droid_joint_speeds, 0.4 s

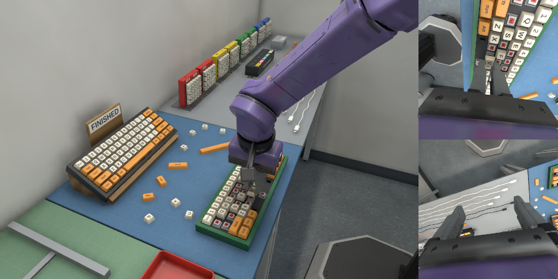R joints 145 31 70 114 105 101 -139, 354 -59 1146, 0 0 -100, 0 100 0, 94. L joints 164 48 -22 118 -33 -44 -73, 379 416 875, 2 -17 -98, 99 13 0, 14. Torso joints 743. Camera 195 877 1320, 45 -69 -56, -84 -54 0

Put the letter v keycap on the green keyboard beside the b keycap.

[0.00, 0.00, 0.00, 0.00, 0.00, 0.00, 0.00, 0.00, -0.08, 0.03, 0.02, -0.01, -0.08, 0.09, -0.02, 0.88, 0.000]
